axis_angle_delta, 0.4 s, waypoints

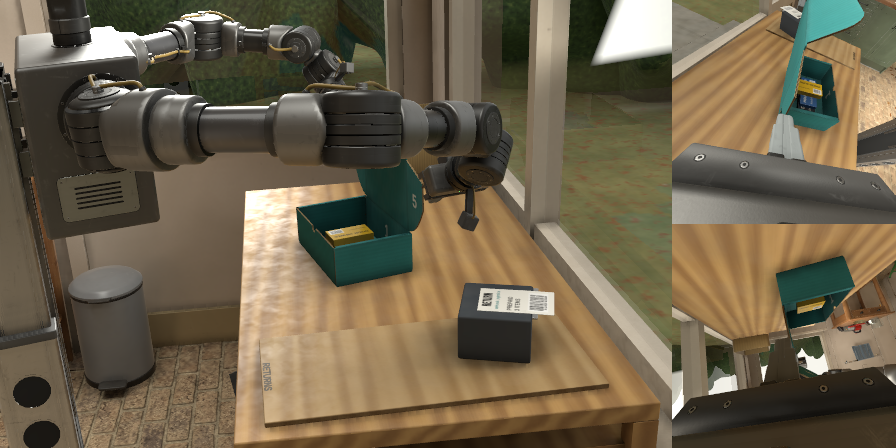R 605 -200 183, -3 82 -57, -100 -2 2, 0. L 602 216 182, -1 -82 -57, -100 -1 3, 0. Base. Camera 5 -1458 697, 29 88 -37, 94 -33 -6

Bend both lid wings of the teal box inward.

right position: 0.0 -0.1 0.0; rotation: -0.23 0.01 -0.97 0.2
left position: 0.0 -0.1 0.1; rotation: 0.82 -0.46 -0.33 0.1; gripper: 0.0
base: 0.0 0.0 0.0
